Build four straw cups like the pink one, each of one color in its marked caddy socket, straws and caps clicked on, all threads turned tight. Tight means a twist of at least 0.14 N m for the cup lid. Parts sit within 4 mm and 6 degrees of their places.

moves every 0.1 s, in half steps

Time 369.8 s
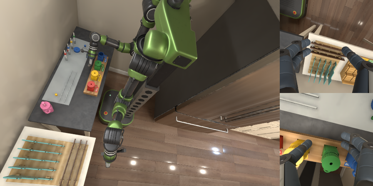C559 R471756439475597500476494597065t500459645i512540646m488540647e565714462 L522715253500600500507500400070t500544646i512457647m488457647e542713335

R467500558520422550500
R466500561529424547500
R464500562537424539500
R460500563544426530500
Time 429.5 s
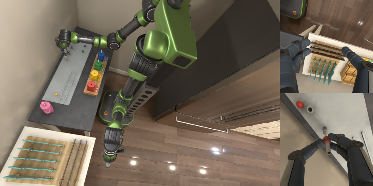C559 R420765455506600496582492443008t500486645i512512647m488511646e517702457 L522715253500600500507500400070t500544646i512457647m488457647e542713335

R503448501i500494498
R504414500
R510388494t500507498
R528376474500498500500
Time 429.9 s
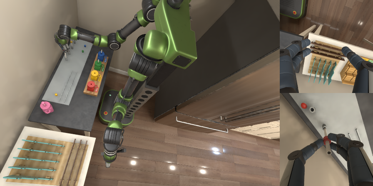C559 R420752454506600496582493443008t500486645i512512647m488511646e517702457 L522715253500600500507500400070t500544646i512457647m488457647e542713335

R549380450499496498500t500508497i500492497m500496498
R574404426499492498500m500495499
R590430408501490497500t500508497
R601456396501490497500m500495498
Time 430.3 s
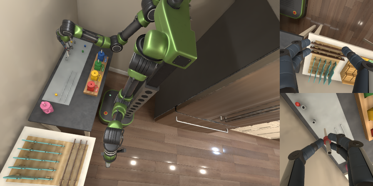C559 R429735445506600496584493446008t500486645i512512647m488511646e523705453 L522715253500600500507500400070t500544646i512457647m488457647e542713335

R605476391501490497500i500491497
R608490388499490498500
R608498388499490498500
R608500388499490498500
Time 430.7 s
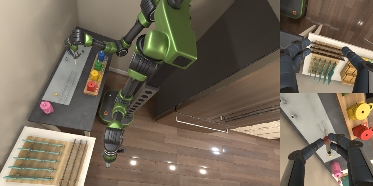C559 R450731423507600497587493452008t500486645i512512647m488511646e533709449 L523715253500600500507500400070t500544646i512457647m488457647e542713335

R608500388501490497500
R608500388501490497500
R607500389499490498500
R601502396499490498500
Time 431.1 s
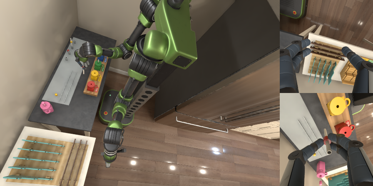C559 R468731403507600498590493457008t500486645i512512647m488511646e541710445 L523715253500600500507500400070t500544646i512457647m488457647e542713336

R592504406499490498500
R573514428
R550524452499496498500
R527522476499498498500
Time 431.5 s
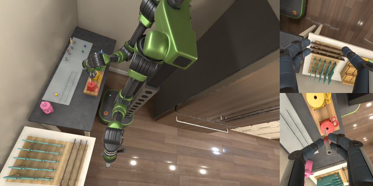C559 R482733388508600499592492461008t500486645i512512647m488511646e546711442 L523715253500600500507500400070t500544646i512457647m488457647e542713336

hold
hold
hold
R503510501500500500500
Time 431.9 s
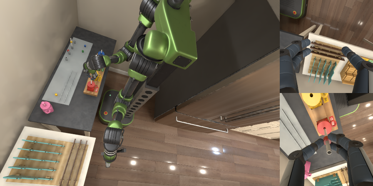C559 R483735387509600499592491462008t500486645i512512647m488511646e546711442 L522715253500600500507500400070t500544646i512457647m488457647e542713336

R502520499
R503524501502500499500i500490496m500496499
R503520501
R503512501
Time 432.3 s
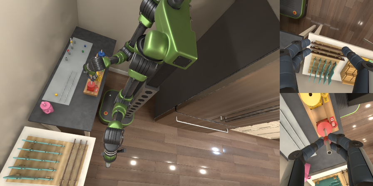C559 R483739387509600500592491461008t500486645i512512647m488511646e547711442 L523715253500600500507500400070t500544646i512457647m488457647e542713336

R503506501
hold
hold
hold
R501516502t500514494i500485493m500490496
